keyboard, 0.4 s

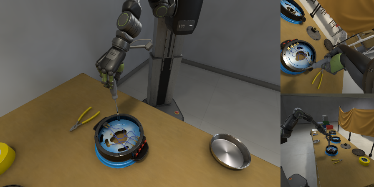R -100 313 411, -14 99 4, -49 -4 -87, 18, tips 18 31 113, 25 65 113, 9 66 114, -12 41 61, -26 46 51. Camera 579, 1 66 75, 100 -2 0

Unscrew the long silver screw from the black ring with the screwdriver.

> a2 w3 e44 x15
